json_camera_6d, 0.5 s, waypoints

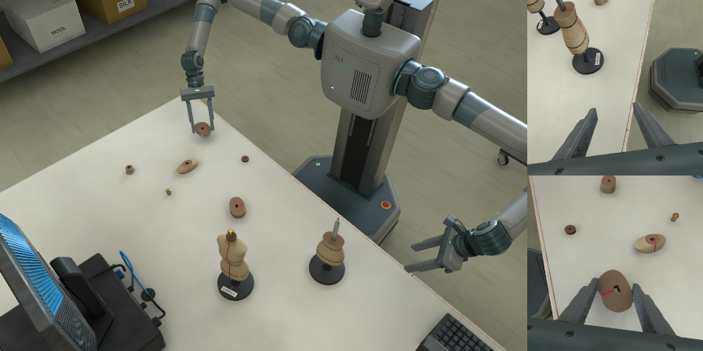R -238 -185 1799, 12 96 26, -98 16 -14, 63. L 442 244 1351, -51 33 80, 44 -69 57, 67. Base. Camera 2048, 0 -64 -77
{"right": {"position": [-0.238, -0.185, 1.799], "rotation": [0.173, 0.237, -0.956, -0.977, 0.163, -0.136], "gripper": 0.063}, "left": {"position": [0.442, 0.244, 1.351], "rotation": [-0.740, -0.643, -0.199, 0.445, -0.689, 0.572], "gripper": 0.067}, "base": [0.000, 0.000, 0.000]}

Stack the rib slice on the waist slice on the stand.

{"right": {"position": [-0.132, -0.167, 1.628], "rotation": [0.213, 0.227, -0.950, -0.965, 0.200, -0.169], "gripper": 0.047}, "left": {"position": [0.442, 0.244, 1.351], "rotation": [-0.740, -0.643, -0.199, 0.445, -0.689, 0.572], "gripper": 0.067}, "base": [0.000, 0.000, 0.000]}
